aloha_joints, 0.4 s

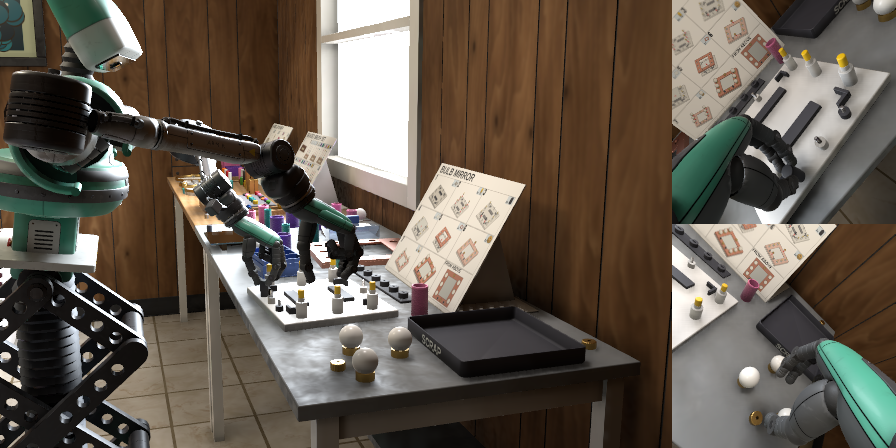R joints 45 102 -47 125 78 -41 25, 443 -362 916, 0 0 -100, 99 17 0, 43, tips 15 18 124, 24 76 126, 6 76 125, -10 40 66, -21 39 60. L joints 87 35 -104 125 32 -73 86, 405 -5 815, 0 -1 -100, -95 30 -1, 9, tips 15 -33 124, 24 -56 124, 6 -57 125, -10 -43 56, -22 -42 51. Torso joints 225. Base. Camera 125 -1491 1222, 28 94 -19, 96 -28 -1
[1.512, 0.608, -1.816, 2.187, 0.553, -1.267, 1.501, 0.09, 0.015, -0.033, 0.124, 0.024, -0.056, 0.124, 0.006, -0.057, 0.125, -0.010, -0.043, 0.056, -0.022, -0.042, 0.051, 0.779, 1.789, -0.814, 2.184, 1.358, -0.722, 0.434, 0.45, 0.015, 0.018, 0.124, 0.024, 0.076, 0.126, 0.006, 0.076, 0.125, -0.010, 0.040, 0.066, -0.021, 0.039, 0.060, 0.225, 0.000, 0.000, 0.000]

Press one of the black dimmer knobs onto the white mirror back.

[1.509, 0.607, -1.814, 2.186, 0.552, -1.268, 1.501, 0.11, 0.015, -0.032, 0.124, 0.024, -0.058, 0.125, 0.006, -0.059, 0.125, -0.010, -0.043, 0.056, -0.021, -0.041, 0.052, 0.778, 1.788, -0.814, 2.184, 1.357, -0.722, 0.435, 0.45, 0.015, 0.017, 0.125, 0.024, 0.076, 0.126, 0.006, 0.076, 0.126, -0.010, 0.040, 0.065, -0.021, 0.039, 0.060, 0.225, 0.000, 0.000, 0.001]
